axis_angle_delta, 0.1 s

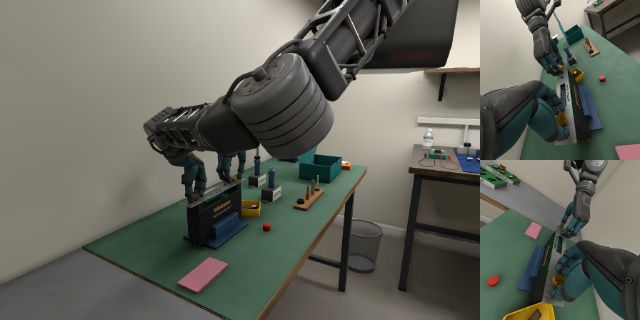R 404 -26 152, 0 0 -100, 49 87 0, 34, tips 15 22 124, 24 71 125, 6 71 125, -10 41 66. L 455 154 151, 0 1 -100, -5 100 1, 33, tips 15 -22 124, 24 -70 125, 7 -71 125, -10 -40 66. Base. Camera 125 817 432, 28 -93 -24, -96 -29 -1

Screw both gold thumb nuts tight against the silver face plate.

right position: 0.0 -0.1 0.0; rotation: 0.00 0.00 1.00 20.5; gripper: 3.4; thumb: 0.0 -0.1 0.0; index: 0.0 -0.1 0.0; middle: 0.0 0.0 0.0; ring: 0.0 0.0 0.0
left position: -0.1 0.0 0.0; rotation: -0.02 0.00 1.00 23.0; gripper: 3.4; thumb: 0.0 0.1 0.0; index: 0.0 -0.1 0.1; middle: 0.0 0.1 0.1; ring: 0.0 0.0 0.1
